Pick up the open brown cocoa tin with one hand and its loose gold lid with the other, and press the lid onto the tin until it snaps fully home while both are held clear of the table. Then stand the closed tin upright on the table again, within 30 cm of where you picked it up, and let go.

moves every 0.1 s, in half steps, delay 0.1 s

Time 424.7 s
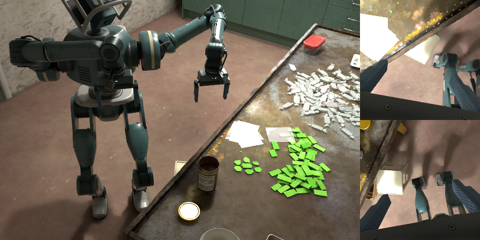C539 R452680490499600500402500481110e379636502 L537706539500600500402500482110e543648614

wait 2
L504502496499498501500
L509506489496494504500e510522499
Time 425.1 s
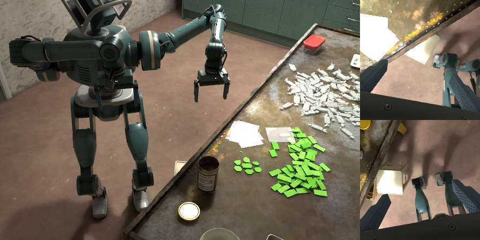C539 R452680490499600500402500481110e379636502 L537706539500600500402500482110e543648614

L513512482494490508500e518540493
L517518475494488511500e524554490
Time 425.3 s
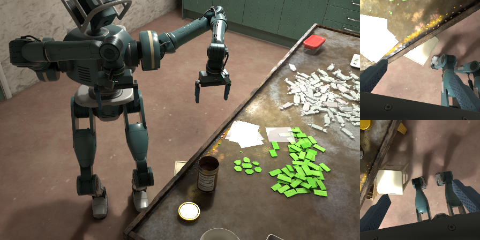C539 R452680490499600500402500481110e379636502 L538707538498600498402498479110e544650614

L520524466493486513500e526562481
L519530456494484514500e529572469
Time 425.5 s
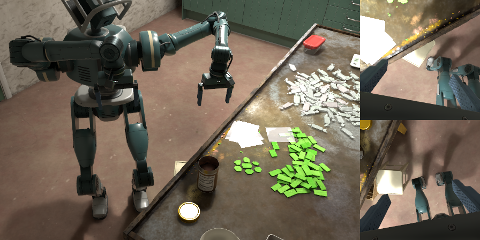C539 R452680490499600500402500481110e379636502 L540709535494600496403493475110e546655613

L516534448496484515500e527572459
L509536438497484514500e526574444
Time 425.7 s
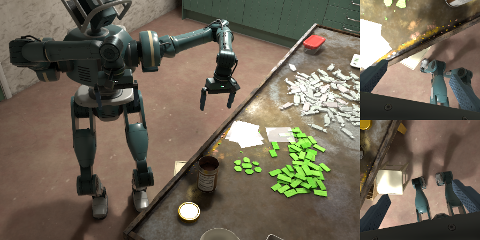C539 R452680490499600500402500481110e379636502 L542713530489599493406487469110e549663610

L501538426498486513500
L493536418501490510500e518568415
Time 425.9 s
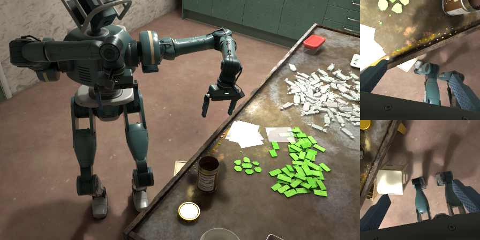C539 R452680490499600500402500481110e379636502 L543717523484598492408482464110e552671604

L486532414504492507500e511556403
L479522409507494502500e503536397
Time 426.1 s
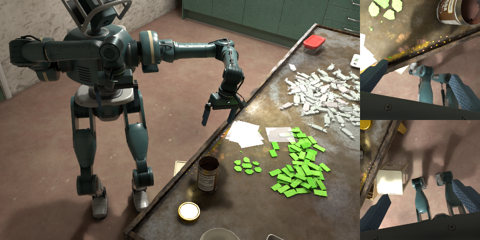C539 R452680490499600500402500481110e379636502 L542720514480598492410479461110e554678595

L473510406507496496500e494518391
L470500409506498492500e487506395
